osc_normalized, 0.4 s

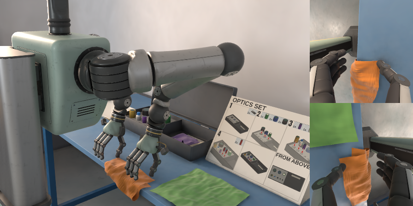R 285 -118 45, -32 2 -95, -95 5 32, 76, tips 0 -48 145, 23 46 147, 0 46 147, -23 46 146. L 298 109 32, -31 2 -95, 95 -6 -31, 76, tips 0 48 145, 23 -46 147, 0 -46 147, -23 -45 147. Base. Camera -415 -899 647, 66 69 -30, 72 -69 2

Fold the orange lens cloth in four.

[0.002, -0.003, -0.062, 0.000, 0.000, 0.000, -0.21, 0.000, 0.000, 0.000, 0.000, 0.000, 0.000, 0.000, 0.000, 0.000, 0.000, 0.000, 0.000, 0.000, 0.000, 0.000, 0.000, 0.000, 0.000, -0.26, 0.000, -0.007, -0.002, 0.000, 0.000, 0.000, 0.000, 0.000, 0.000, 0.000, 0.000, 0.000, 0.000, 0.000, 0.000]
